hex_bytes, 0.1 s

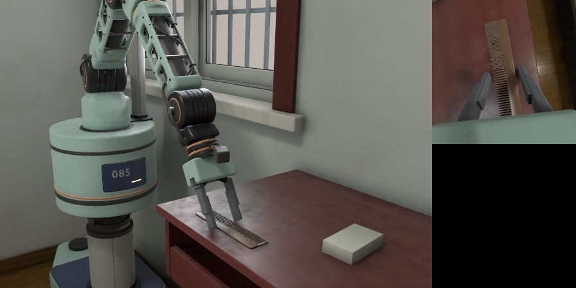R 20 345 720, 29 86 -41, -81 0 -58, 48. Camera 350, 0 26 97, 100 -1 0

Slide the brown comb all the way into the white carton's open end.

800800800800800800871
